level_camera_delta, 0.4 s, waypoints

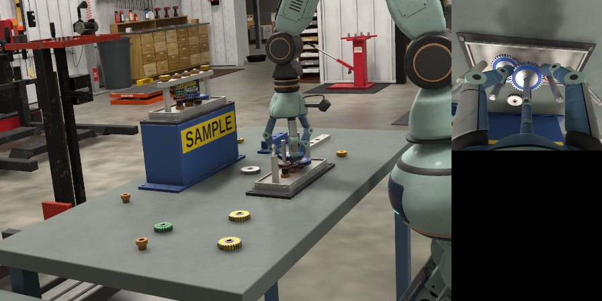R 126 370 1473, 0 100 0, -82 0 -57, 49, tips 0 -33 146, 29 16 146, -27 16 146. Base. Camera 438, -2 23 97, 100 8 0

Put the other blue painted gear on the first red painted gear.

R501513500499501500485t500515495i480487491m519489492 B500500500
